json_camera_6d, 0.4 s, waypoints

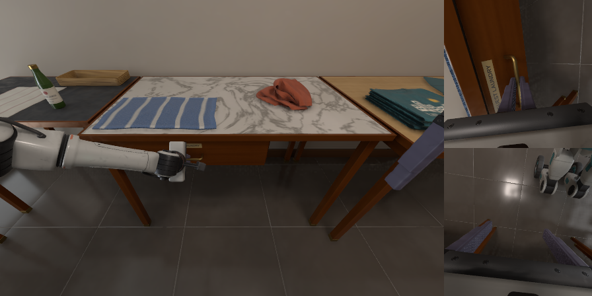R 365 55 288, 0 77 64, -100 0 0, 128. L -146 47 707, 0 2 100, 0 100 -2, 10. Base. Head 0 40. Camera 540, 0 -77 -64
{"right": {"position": [0.365, 0.055, 0.288], "rotation": [-0.001, 0.642, -0.767, -1.000, -0.004, -0.001], "gripper": 0.128}, "left": {"position": [-0.146, 0.047, 0.707], "rotation": [1.000, 0.004, -0.003, -0.004, 1.000, -0.020], "gripper": 0.010}, "base": [0.000, 0.000, 0.000], "head": [0.000, 0.698]}

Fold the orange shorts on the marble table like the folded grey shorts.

{"right": {"position": [0.365, 0.055, 0.288], "rotation": [-0.001, 0.642, -0.767, -1.000, -0.004, -0.001], "gripper": 0.128}, "left": {"position": [-0.146, 0.047, 0.707], "rotation": [1.000, 0.003, -0.003, -0.003, 1.000, -0.020], "gripper": 0.034}, "base": [0.000, 0.000, 0.000], "head": [0.000, 0.698]}
